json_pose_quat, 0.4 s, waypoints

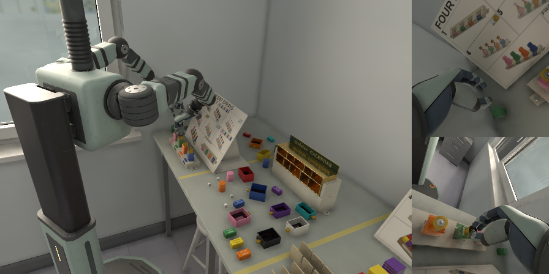R 519 6 100, 0 0 -100, -50 86 0, 10, tips 13 27 104, 20 48 105, 5 51 105, -8 34 56. L 646 138 125, -1 0 -100, -86 50 0, 22, tips 12 -22 105, 20 -57 106, 5 -57 105, -8 -33 56. Base. Camera -420 -781 708, 74 50 -46, 57 -82 2
{"right": {"position": [0.519, 0.006, 0.100], "rotation": [0.002, 0.260, -0.966, 0.000], "gripper": 0.010, "thumb": [0.013, 0.027, 0.104], "index": [0.020, 0.048, 0.105], "middle": [0.005, 0.051, 0.105], "ring": [-0.008, 0.034, 0.056]}, "left": {"position": [0.646, 0.138, 0.125], "rotation": [0.004, 0.499, -0.867, 0.000], "gripper": 0.022, "thumb": [0.012, -0.022, 0.105], "index": [0.020, -0.057, 0.106], "middle": [0.005, -0.057, 0.105], "ring": [-0.008, -0.033, 0.056]}, "base": [0.000, 0.000, 0.000]}

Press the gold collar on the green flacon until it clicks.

{"right": {"position": [0.519, 0.007, 0.099], "gripper": 0.003, "thumb": [0.012, 0.031, 0.105], "index": [0.019, 0.048, 0.105], "middle": [0.005, 0.048, 0.105], "ring": [-0.009, 0.034, 0.056]}, "left": {"rotation": [0.003, 0.499, -0.867, 0.000], "middle": [0.005, -0.057, 0.106], "ring": [-0.008, -0.033, 0.055]}}
